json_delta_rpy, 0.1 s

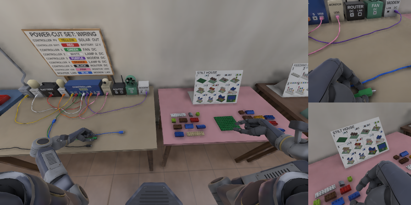R 359 -381 259, 45 56 -69, 78 -62 0, 9, tips 15 29 124, 15 64 126, 6 43 74, -10 40 66, -21 39 59. L 422 410 15, 4 -57 -82, -100 -7 0, 1, tips 15 -34 124, 16 -58 126, 6 -44 65, -10 -41 58, -21 -39 53. Base. Head 0 46. Camera 112 0 671, 70 0 -72, 0 -100 0

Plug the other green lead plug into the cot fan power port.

{"left": {"position": {"x": -0.2, "y": 2.2, "z": 7.9}, "grip": 0.00, "middle": {"middle_x": 0.0, "middle_y": -0.5, "middle_z": -1.0}, "ring": {"ring_x": -0.4, "ring_y": -0.8, "ring_z": -1.0}}}
